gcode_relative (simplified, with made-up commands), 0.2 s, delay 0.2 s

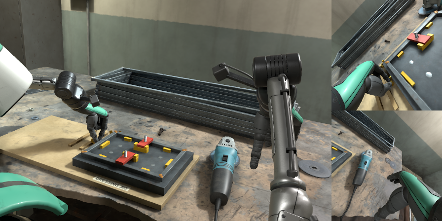R 609 -346 203, 0 1 -100, 100 5 0, 96, tips 15 -12 123, 21 106 124, 4 106 125, -13 107 122, -28 104 102. L 639 194 42, -1 0 -100, -100 1 1, 0, tips 17 -39 123, 16 -54 125, 6 -44 69, -10 -40 61, -21 -40 55. Base. Camera 6 -509 500, 77 53 -35, 59 -80 7

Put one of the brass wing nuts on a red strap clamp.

T2 G91 G1 X0.1 Y-0.3 Z7.9 A0.0 B0.0 C0.0 S0.6
T2 M100 (thumb) 0.0 -1.1 -0.5
T2 M100 (index) 0.0 1.5 -0.5
T2 M100 (middle) 0.0 0.0 -1.3
T2 M100 (ring) 0.0 -0.6 -1.3
T2 M100 (little) -0.2 -0.8 -1.2
